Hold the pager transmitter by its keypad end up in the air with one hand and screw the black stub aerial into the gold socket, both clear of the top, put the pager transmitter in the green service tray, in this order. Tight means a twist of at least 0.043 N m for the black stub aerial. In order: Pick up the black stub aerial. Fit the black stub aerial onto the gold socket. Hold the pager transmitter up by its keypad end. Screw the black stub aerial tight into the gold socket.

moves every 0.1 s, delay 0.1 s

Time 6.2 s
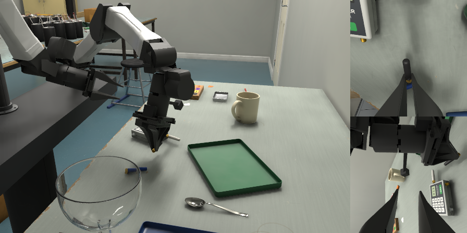C523 R460567461594529515474594477032 L484602439483592464593503463009

R507509504 L501479519502460511500
R507509504 L501481521501455513500
R507509505 L501482522501453513500
R507509505 L502483523501452513500
R507510505 L502483524501452513500
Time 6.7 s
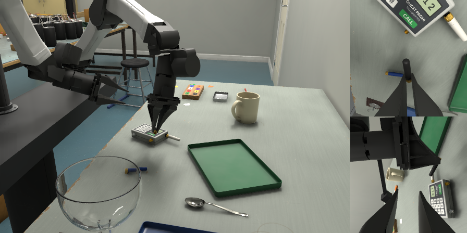C523 R463571463594529515474594477032 L485594449493590458592522532009

R507509505 L502484524501452514500
R507509505 L502484524502452514500
R507509505500500500497 L502484524502452513500
R507509505 L502484523502454512500
R506508505 L501485521501457512500
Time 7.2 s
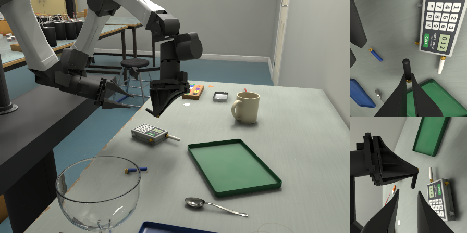C523 R466575465594529515474594477029 L485586460506591460538535586009

R505506504 L502489517501465509500
R503504503 L501492512500476506500
R502502501 L501496507500487503500
hold
hold
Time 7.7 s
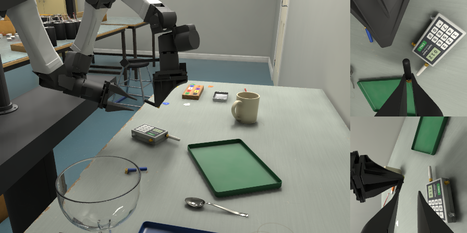C523 R467577466594529515474594477029 L485583466511593464502536593009

L501499500
R501500501
R504500504500500502500
R509498506500501504500
R515497510500502507500
R520496512500503508497
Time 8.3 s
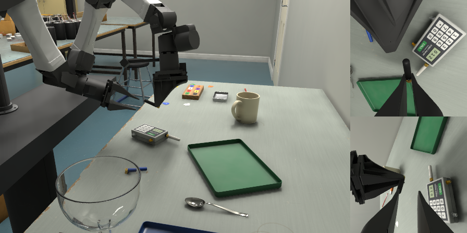C523 R470576469593534514470593477029 L486583466511593464502536593009

R521498511501503507500
R520502507501502505500
R516504503500501503500
R511504502
R506503501
